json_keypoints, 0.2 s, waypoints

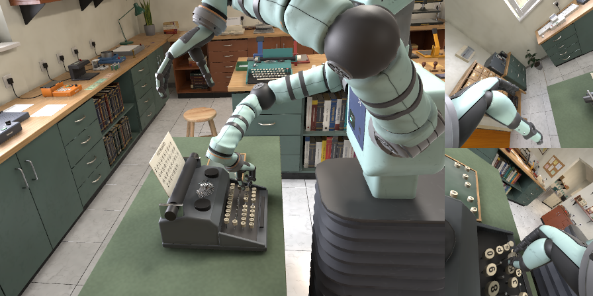R 389 -101 84, 0 0 -100, -77 -64 0, 4, tips 12 27 105, 13 49 106, 6 37 56. L 469 241 544, 0 0 -100, -87 -50 0, 81, tips 13 10 103, 18 -89 104, 3 -90 105. Base. Camera 306 888 746, 14 -88 -46, -99 -12 -7
{"right": {"points": [389.2, -100.6, 204.5, 397.8, -92.9, 84.4, 379.5, -108.1, 84.5], "thumb": [12.4, 26.8, 104.9], "index": [13.1, 49.3, 105.8], "middle": [5.5, 36.9, 56.1]}, "left": {"points": [469.3, 240.8, 664.3, 425.5, 215.4, 544.5, 512.5, 265.9, 544.2], "thumb": [12.7, 10.3, 103.3], "index": [17.8, -89.0, 104.3], "middle": [3.4, -89.5, 105.3]}, "base": [0.0, 0.0, 0.000]}

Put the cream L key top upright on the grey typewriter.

{"right": {"points": [388.1, -102.8, 196.0, 395.9, -95.7, 76.1, 380.6, -108.6, 76.0], "thumb": [12.7, 34.2, 102.4], "index": [14.2, 42.2, 103.6], "middle": [5.5, 36.9, 55.8]}, "left": {"points": [469.5, 240.8, 664.3, 425.6, 215.5, 544.4, 512.6, 266.0, 544.1]}, "base": [0.1, 0.1, 0.000]}
